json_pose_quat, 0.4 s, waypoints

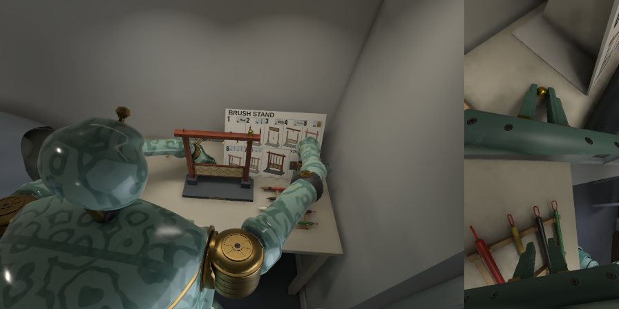R 482 -461 56, -63 -5 -78, -77 -8 63, 23. L 648 -57 16, 37 -52 -77, -81 -58 0, 17. Base. Camera -71 -253 893, 66 10 -74, 16 -99 2
{"right": {"position": [0.482, -0.461, 0.056], "rotation": [0.244, 0.697, -0.634, -0.230], "gripper": 0.023}, "left": {"position": [0.648, -0.057, 0.016], "rotation": [0.157, 0.836, -0.430, 0.302], "gripper": 0.017}, "base": [0.000, 0.000, 0.000]}

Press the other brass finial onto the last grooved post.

{"left": {"position": [0.648, -0.055, 0.063], "rotation": [0.177, 0.821, -0.451, 0.302], "gripper": 0.000}}
